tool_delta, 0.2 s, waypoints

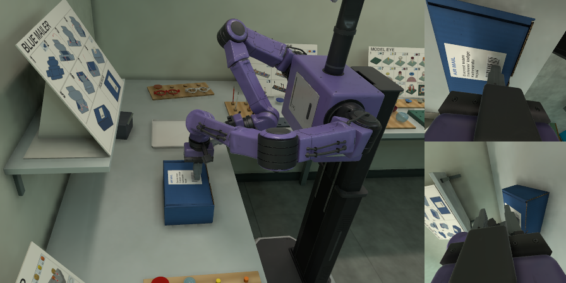R 49 665 1053, -93 35 -13, 34 94 4, 40. L 4 751 937, 0 100 0, 99 0 13, 0. Base. Camera 1661, 4 54 84, 100 -8 0

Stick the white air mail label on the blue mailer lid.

R500500500500500500500 L494502483500500500500 B500500500
